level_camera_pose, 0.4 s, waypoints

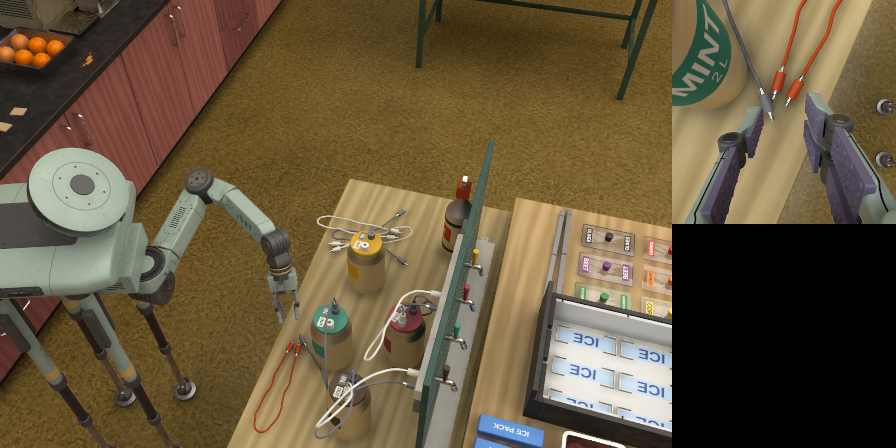R -215 1702 1148, 10 89 -44, -99 7 -8, 37. Base. Camera 1822, -3 75 67, 100 4 0
R446925537510589456401507492037 B500500500

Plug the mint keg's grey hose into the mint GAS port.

R450933527528596493408524468037
